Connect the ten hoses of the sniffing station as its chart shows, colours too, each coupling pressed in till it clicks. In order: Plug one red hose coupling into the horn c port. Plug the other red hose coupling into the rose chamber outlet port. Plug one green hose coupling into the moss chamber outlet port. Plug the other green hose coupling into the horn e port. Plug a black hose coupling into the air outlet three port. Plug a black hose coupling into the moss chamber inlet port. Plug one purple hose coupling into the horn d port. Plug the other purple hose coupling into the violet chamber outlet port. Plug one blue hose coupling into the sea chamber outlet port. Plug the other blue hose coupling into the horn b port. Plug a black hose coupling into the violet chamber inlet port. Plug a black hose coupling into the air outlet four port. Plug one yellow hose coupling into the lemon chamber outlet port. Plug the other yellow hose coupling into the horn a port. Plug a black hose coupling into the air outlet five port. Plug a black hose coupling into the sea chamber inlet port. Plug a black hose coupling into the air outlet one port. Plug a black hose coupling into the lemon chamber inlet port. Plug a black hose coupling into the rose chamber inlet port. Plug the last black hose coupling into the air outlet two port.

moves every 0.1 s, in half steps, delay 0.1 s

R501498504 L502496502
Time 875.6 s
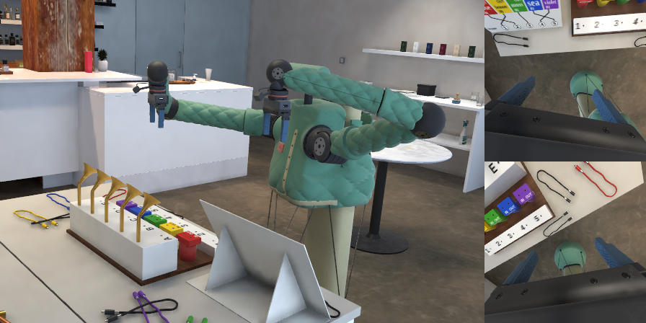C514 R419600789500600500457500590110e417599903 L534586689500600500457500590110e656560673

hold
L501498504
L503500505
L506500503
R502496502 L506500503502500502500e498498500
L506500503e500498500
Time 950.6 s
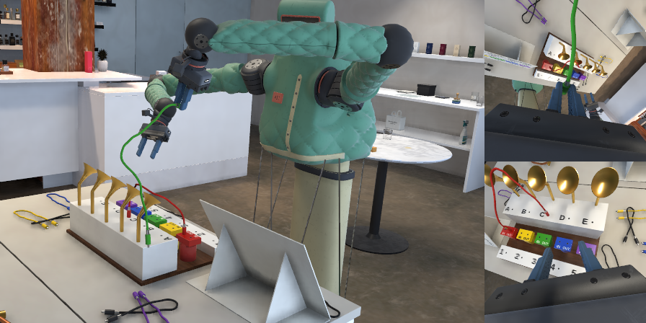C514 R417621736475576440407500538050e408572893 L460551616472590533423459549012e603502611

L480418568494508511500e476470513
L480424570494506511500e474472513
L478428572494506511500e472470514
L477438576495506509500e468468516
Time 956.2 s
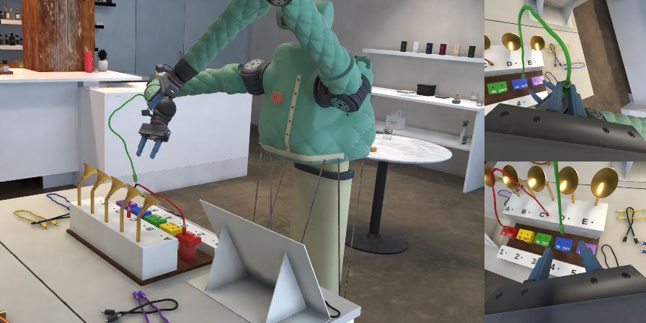C514 R417621736475576440407500538050e407572892 L418573742432572509475465590012e531465661

hold
hold
hold
hold
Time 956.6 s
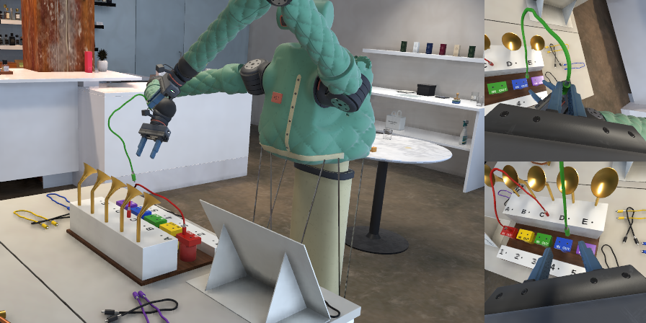C514 R417621736475576440407500538050e407572892 L418573742432572509475465590012e531465661

hold
hold
hold
hold
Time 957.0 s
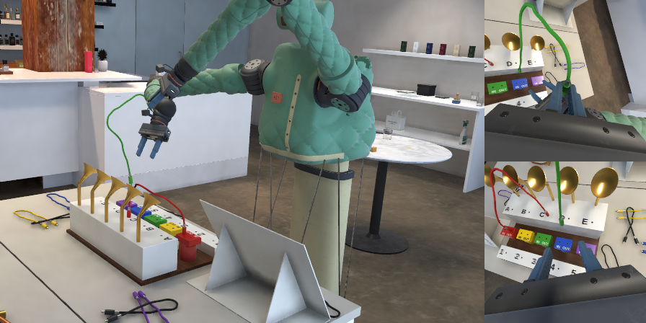C514 R417621736475576440407500538050e407572892 L418573742432572509475465590012e531465661

hold
hold
hold
hold
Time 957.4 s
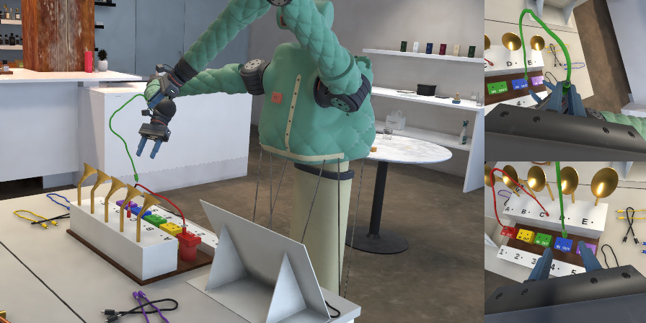C514 R417621736475576440407500538050e407572892 L418573742432572509475465590012e531465661

hold
hold
hold
hold
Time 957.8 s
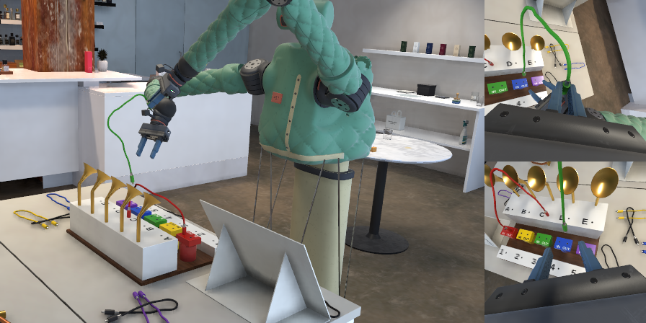C514 R417621736475576440407500538050e407572892 L418573742432572509475465590012e531465661

hold
hold
hold
hold
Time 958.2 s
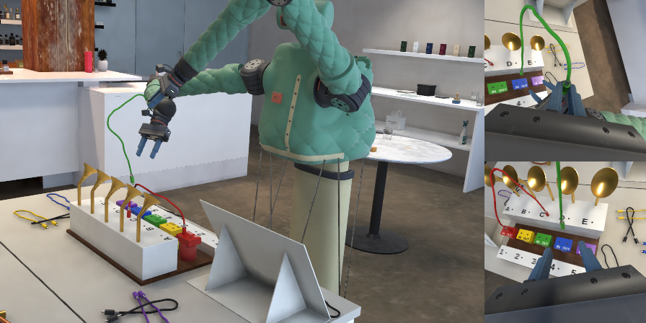C514 R417621736475576440407500538050e407572892 L418573742432572509475465590012e531465661

hold
hold
hold
hold
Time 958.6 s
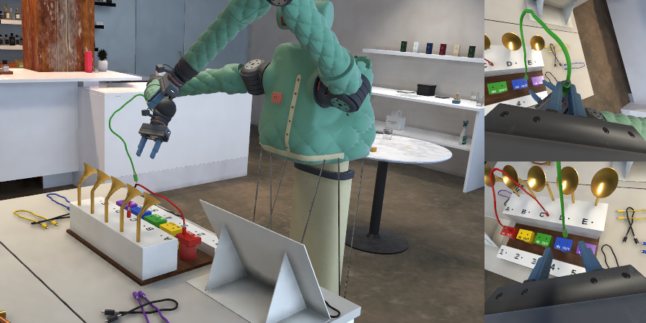C514 R417621736475576440407500538050e407572892 L418573742432572509475465590012e531465661

hold
hold
hold
hold
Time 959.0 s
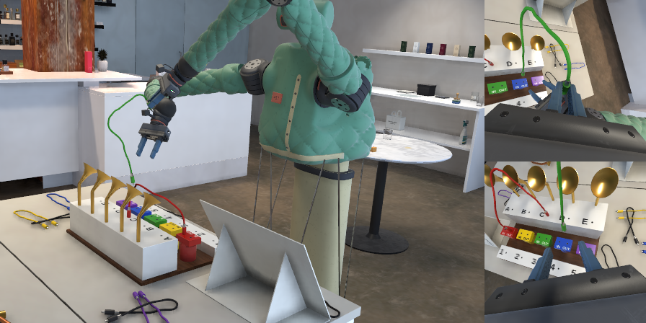C514 R417621736475576440407500538050e407572892 L418573742432572509475465590012e531465661

hold
hold
hold
hold
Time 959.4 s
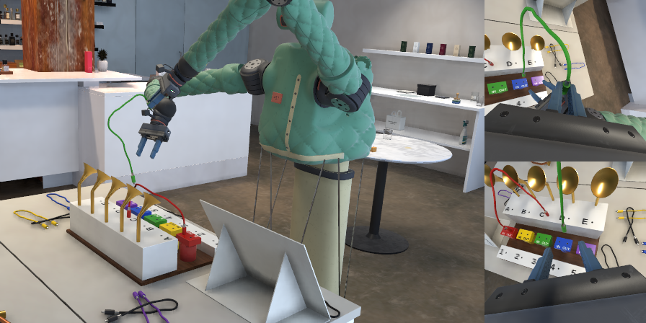C514 R417621736475576440407500538050e407572892 L418573742432572509475465590012e531465661

hold
hold
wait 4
R503504496502500498500
R499512492505500497500
